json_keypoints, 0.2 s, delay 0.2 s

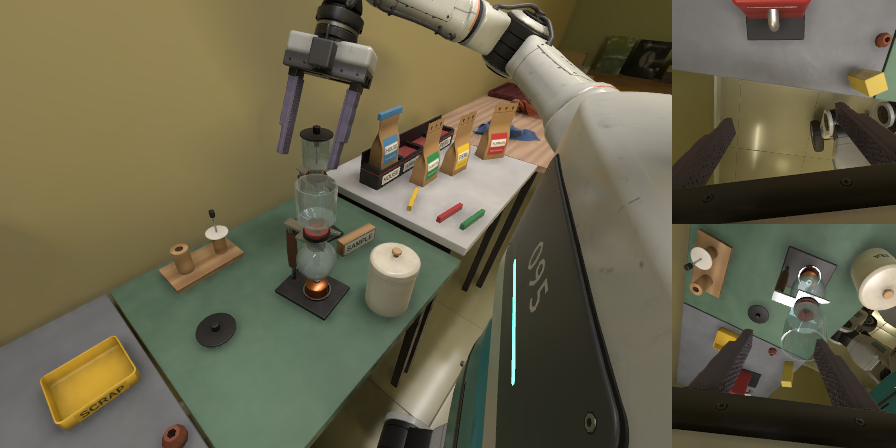R 436 -250 304, 6 40 -91, -99 -5 -9, 79. L 387 346 246, 0 0 -100, 0 -100 0, 128. Base. Camera 203 157 523, 32 -73 -61, -90 -43 4
{"right": {"points": [429.2, -298.7, 413.8, 485.4, -247.8, 308.5, 387.4, -253.1, 299.7]}, "left": {"points": [387.1, 345.6, 365.7, 387.1, 271.8, 245.6, 387.1, 419.8, 245.8]}, "base": [0.0, 0.0, 0.000]}

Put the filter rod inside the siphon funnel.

{"right": {"points": [514.1, -270.9, 387.7, 542.7, -228.8, 275.3, 493.6, -258.4, 266.6]}, "left": {"points": [387.3, 345.5, 365.5, 387.2, 271.7, 245.4, 387.2, 419.7, 245.5]}, "base": [-0.1, 0.0, 0.000]}
